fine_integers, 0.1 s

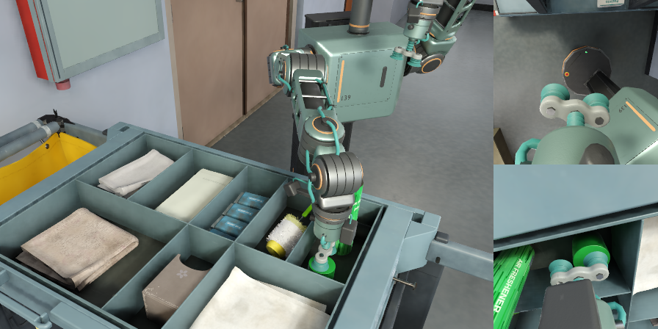R 727 -403 1076, 1 -2 -100, 73 -68 2, 0. L 387 -58 1313, -4 -12 -99, -89 -45 9, 40. Camera 1251 -706 1665, -81 23 -54, 27 96 0
72748,-40333,107604,28627,12515,15,0,38725,-5849,131298,25772,-15707,454,4000

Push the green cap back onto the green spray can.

72167,-39841,112397,28827,12570,-92,0,38614,-5835,131335,25768,-15699,478,4000
